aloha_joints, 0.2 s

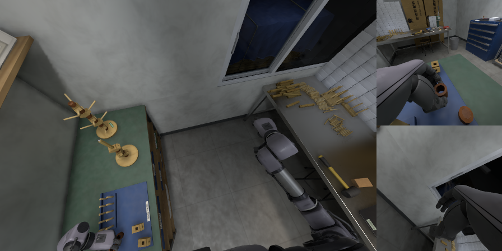R joints -20 40 130 0 -65 20, 418 -435 370, 19 -39 -90, 98 6 18, 43, tips 15 18 124, 23 76 125, 5 76 125, -11 40 66, -27 38 59. L joints -33 42 82 78 -85 -100, 17 450 79, -47 2 -88, 1 100 2, 26, tips 15 -25 124, 22 -66 125, 5 -67 125, -11 -40 61, -27 -38 56. Torso joints 742. Base. Camera 221 -13 985, 43 -9 -90, -21 -98 0
[-0.571, 0.726, 1.428, 1.363, -1.476, -1.752, 0.27, 0.015, -0.025, 0.124, 0.022, -0.066, 0.125, 0.005, -0.067, 0.125, -0.011, -0.040, 0.061, -0.027, -0.038, 0.056, -0.347, 0.704, 2.269, 0.006, -1.136, 0.354, 0.45, 0.015, 0.018, 0.124, 0.023, 0.076, 0.125, 0.005, 0.076, 0.125, -0.011, 0.040, 0.066, -0.027, 0.038, 0.059, 0.742, 0.000, 0.000, 0.000]

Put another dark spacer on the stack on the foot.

[-0.596, 0.857, 1.493, 1.584, -1.413, -1.582, 0.11, 0.017, -0.041, 0.120, 0.021, -0.058, 0.123, 0.005, -0.059, 0.122, -0.011, -0.040, 0.059, -0.027, -0.038, 0.054, -0.348, 0.703, 2.269, 0.005, -1.137, 0.353, 0.45, 0.015, 0.018, 0.124, 0.023, 0.076, 0.125, 0.005, 0.076, 0.125, -0.011, 0.041, 0.065, -0.027, 0.038, 0.059, 0.742, 0.000, 0.000, 0.000]
